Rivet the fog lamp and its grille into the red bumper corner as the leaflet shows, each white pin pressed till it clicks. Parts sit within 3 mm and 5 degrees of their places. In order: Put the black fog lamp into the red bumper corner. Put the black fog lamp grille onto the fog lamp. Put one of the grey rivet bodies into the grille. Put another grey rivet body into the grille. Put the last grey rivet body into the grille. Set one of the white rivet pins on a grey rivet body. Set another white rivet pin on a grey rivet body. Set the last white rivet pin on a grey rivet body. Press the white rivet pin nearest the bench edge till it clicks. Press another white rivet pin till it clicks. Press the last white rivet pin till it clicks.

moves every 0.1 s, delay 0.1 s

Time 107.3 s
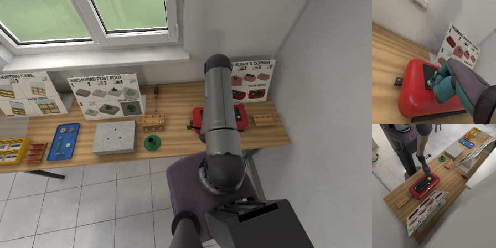C563 R529718372500593537526464590000t521544580i517549625m506543575r490540567l477538560e527599360

R501510499
R500502498
R499491498i500497499
R499478497
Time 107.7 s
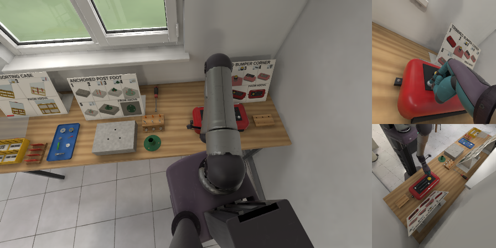C563 R529717372500593536526465590000t521544580i517547624m506543575r490540567l477538560e528598359

R500466496500500500500i500498499
R501458490501500500500i500501500
R502456482
R503454474501500500500
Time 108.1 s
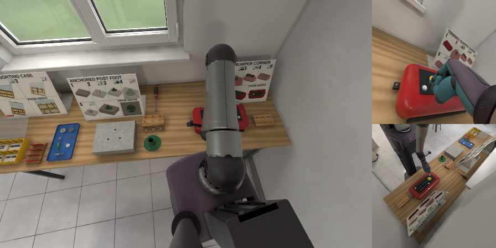C563 R529706369500593535526466590000t520543581i518544623m506543575r490540567l477538560e527588356

R504454468502500500500
R503462470
R502471477
R501484487
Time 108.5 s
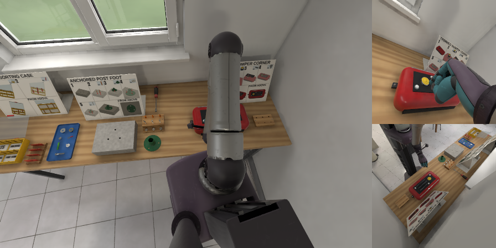C563 R530691360500593537526464590000t520543581i518544623m506543575r490540567l477538560e528575352

R501493494
hold
hold
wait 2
R501500499
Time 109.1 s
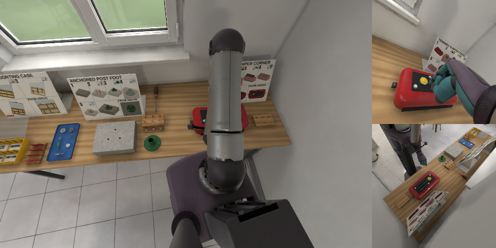C563 R530688358500593537526464590000t520543581i518544623m506543575r490540567l477538560e528572350

R502500499
hold
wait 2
Ri499505502
R500500499t500501507i498514504m500500504
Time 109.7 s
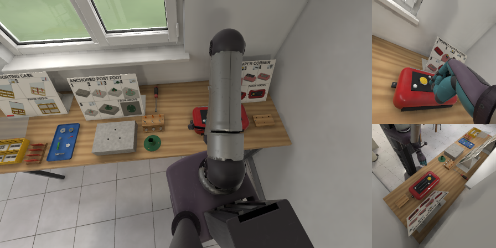C563 R530688357500593537526464590000t520543581i518545623m506543575r490540567l477538560e528572350

Rt499493528i498529505m499503520r500499513l501499505
Rt496469542i500541503m498525541r499508537l501501527
Rt495451534i501544499m499548543r498544553l497525546
Rt496453514i504534496m499557527r498561540l493560537
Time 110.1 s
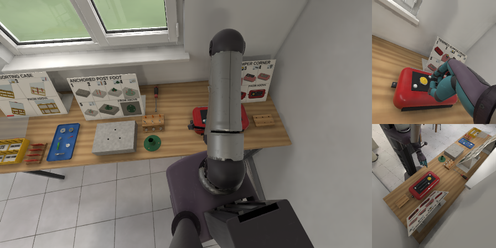C563 R530689357500593537526464590024t518527617i517577629m505556608r489542594l479536578e528572350

Rt499473501r499550516l493559516
Rt500488498i503511497m500519501r500528500l499536498
Rm500506500r500512498l501513495
Rl501507496
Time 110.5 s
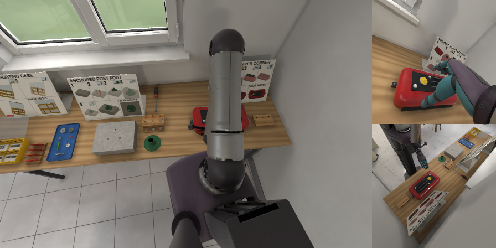C563 R530689357500593537526464590096t515488623i521604625m504606626r488604622l472600605e528572350

Rr500503499
hold
hold
hold
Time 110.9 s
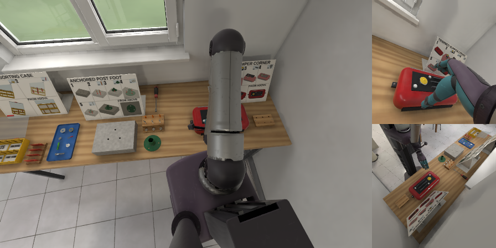C563 R530689357500593537526464590096t515488623i521606624m504606626r488607621l473602604e528572350

hold
hold
hold
hold
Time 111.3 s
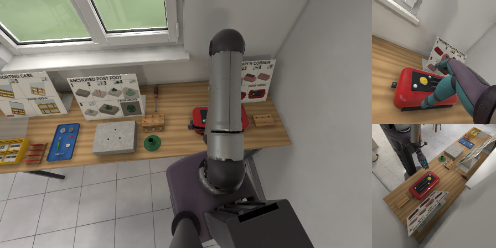C563 R530689357500593537526464590096t516488623i521606624m504606626r488607621l473602604e528572350

done
